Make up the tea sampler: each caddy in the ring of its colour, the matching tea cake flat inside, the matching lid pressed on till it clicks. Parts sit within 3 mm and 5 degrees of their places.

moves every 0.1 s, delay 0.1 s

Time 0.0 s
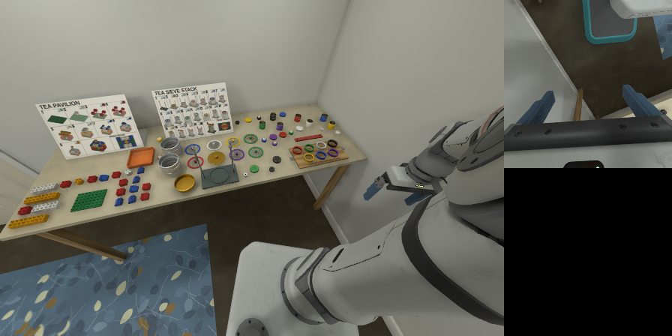C551 R605617309500600500401500515110e542515256 E508551

hold
B503500496
B511500486
B522499471
R501501502 B533499453
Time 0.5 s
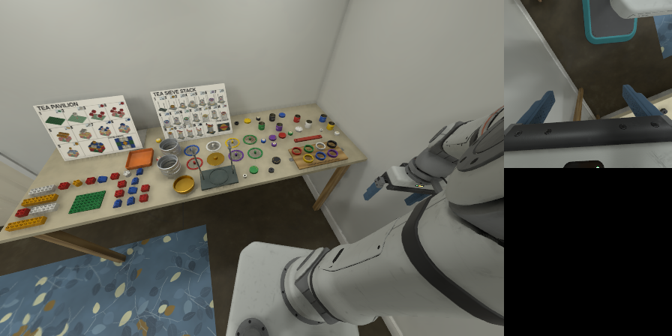C551 R605617309500600500401500515110e542515256 E508551

B542498439
R501500500 B549498425
B552497415
B553496410
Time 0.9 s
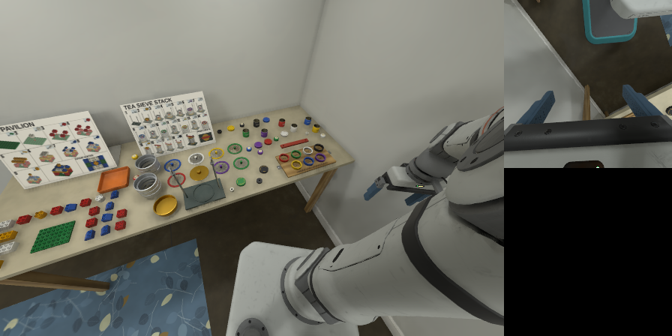C551 R605617309500600500401500515110e542515253 E508551

B550495407
B547494415
B537494428
B526494444
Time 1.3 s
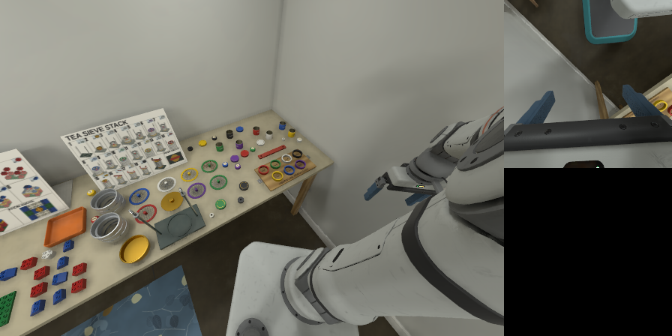C552 R605617309500600500401500515110e541515253 E508551

B515492471
B507490496
R499500499 B506489513
B511490528
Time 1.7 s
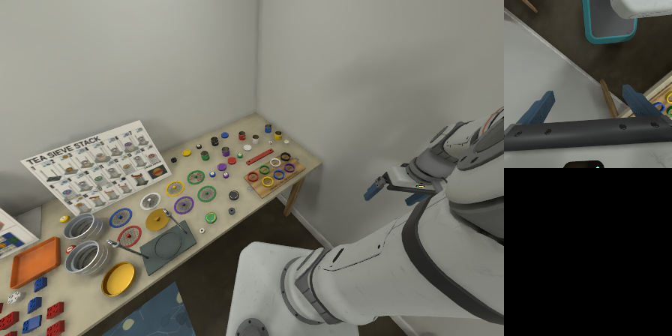C551 R605617309500600500401500515110e542515256 E508551

R500500503 B517490548
R500500503 B523491573
B528493596
B531494614
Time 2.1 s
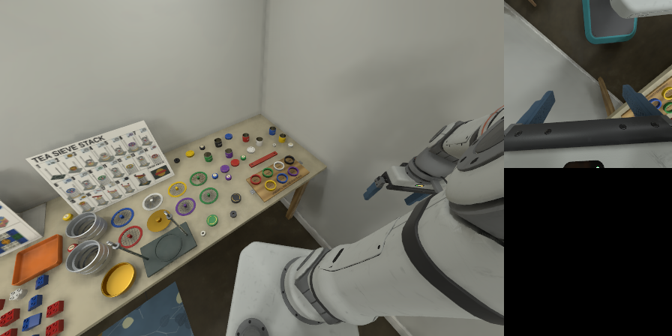C551 R604617310500600500401500515110e542515255 E508551

R499501501 B534496628
R499500501500499500500 B536497637
B536499641
R499500501 B535500638
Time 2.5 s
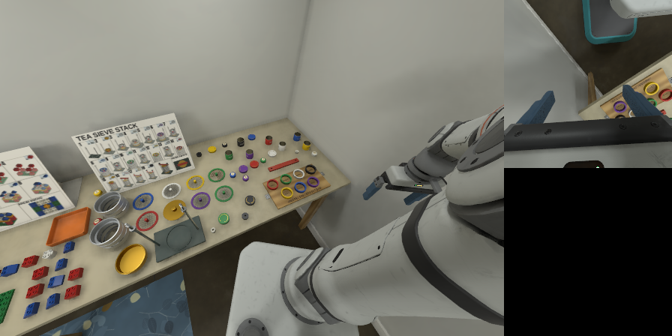C551 R604617310500600500401500514110e542515254 E508551

B534501635
B533503626
B529503609
R500500501 B520500588
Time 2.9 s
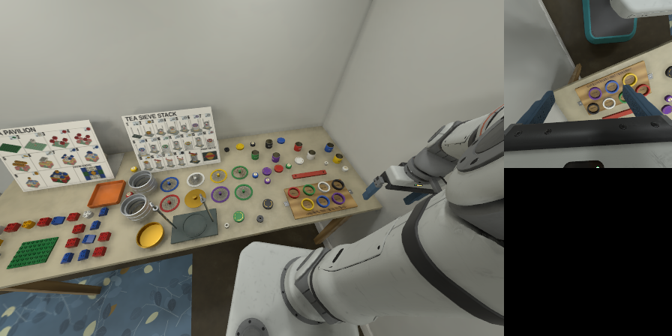C552 R604617309501600500401501514110e543515254 E508551

R504499494 B515502567
B508505541
R499500501500501500500
hold
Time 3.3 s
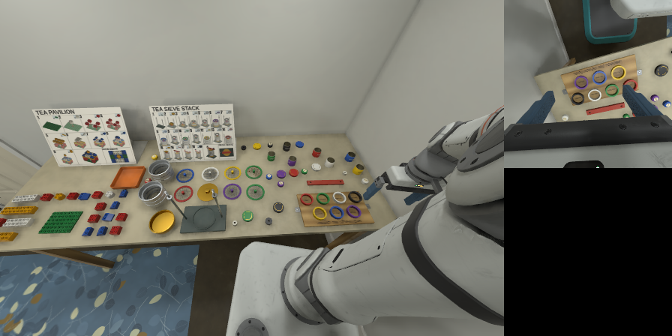C552 R604617309500600500401500514110e543515255 E508551

R500500499
hold
hold
hold
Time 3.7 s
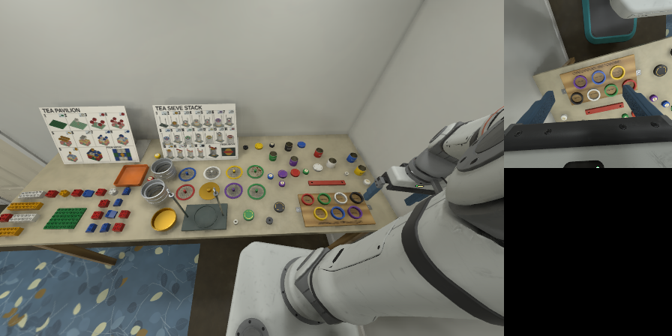C552 R604617309500600500401500515110e542515256 E508551

hold
hold
hold
hold
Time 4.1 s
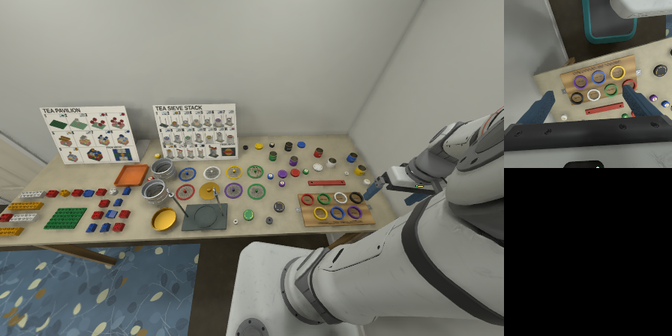C551 R604617309500600500401500515110e542515256 E508551

R506512511500504500460 B500500500
R512525522500507500460
R517536531500510500460
R518539533500511500460
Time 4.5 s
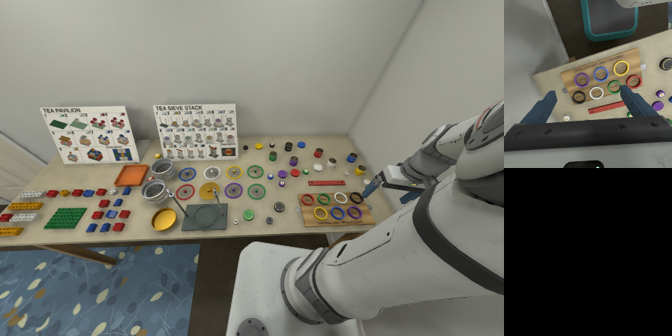C552 R607623315500600500402500521099e547515260 E508551

R519539534500512500462
R520540535500512500500
R519540535501512500500
R518540534501512499500
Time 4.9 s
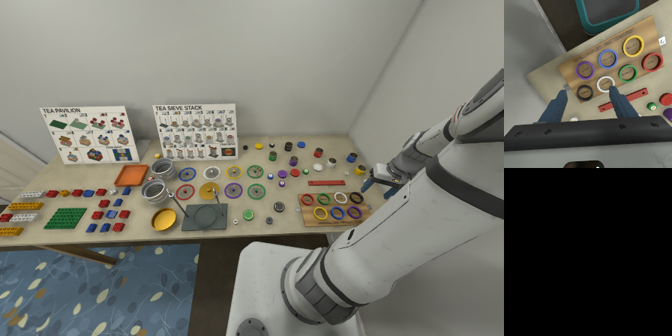C552 R615639328500600499407500536063e564519277 E508551

R519540535501512499500
R520540536500512500500
R520537536500512500500
R521532538501512499500
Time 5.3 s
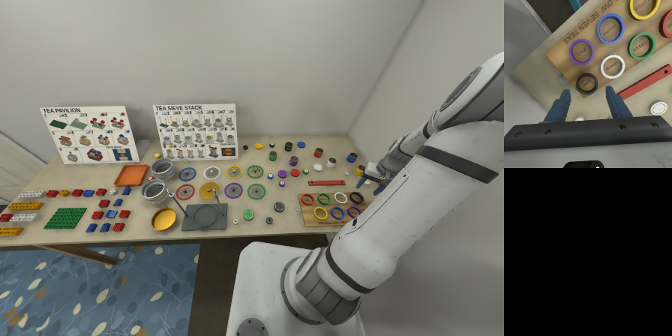C551 R623655342499600499414500551056e578528293 E508551

R523520543501512499500
R526509547501512500500
R528504549500512500500
R528504549500512500500
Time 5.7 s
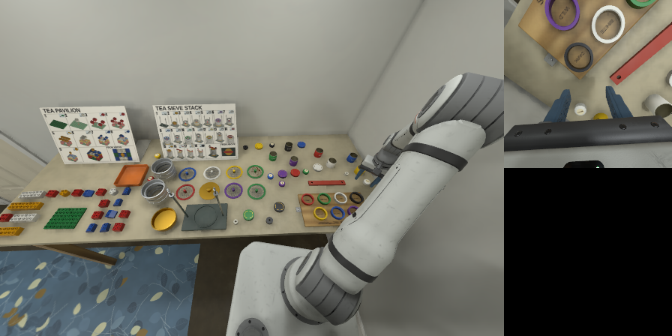C551 R632663360500600500424500565056e587540307 E508551

R527507550500512499500
R527509548501512499500
R524512544501511500500
R521512538501508500500
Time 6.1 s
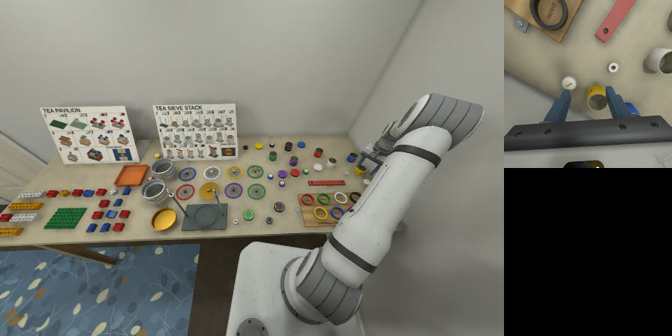C552 R643666379500600499436500577056e593554318 E508551

R513509524501505500500
hold
hold
hold
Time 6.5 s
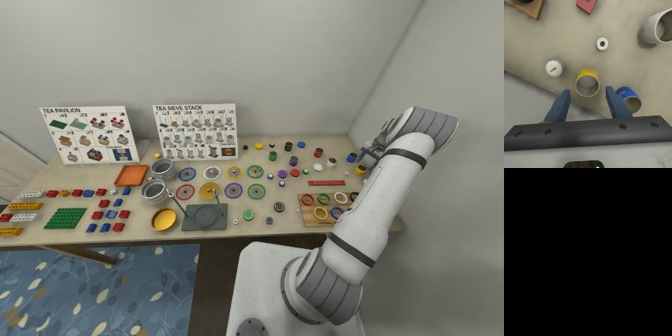C551 R647669387499600500441500581056e597564324 E508551

hold
R498511498
R497521497
R497524497
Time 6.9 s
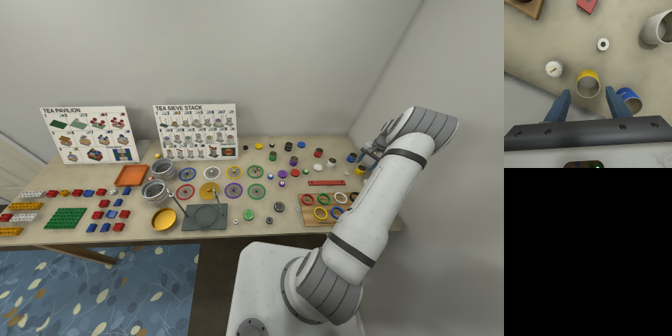C551 R647671387500600500441500580056e597564324 E508551

R499518500500500499500
R500511500
R500506500
hold
